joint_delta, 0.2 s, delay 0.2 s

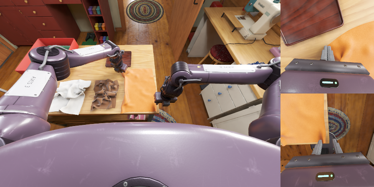R joints 79 44 -102 124 -73 -21 166, 333 -127 83, 8 6 -99, 3 -100 -6, 36. L joints 78 17 -110 53 -52 -6 105, 640 153 17, 30 1 -95, -39 -91 -13, 0. Torso joints 766. Base. Head 0 63. Camera 96 -1 660, 46 0 -89, 0 -100 0

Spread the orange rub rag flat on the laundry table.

R500500500499500501500500 L503476473449520533411505 B500500500 E500500
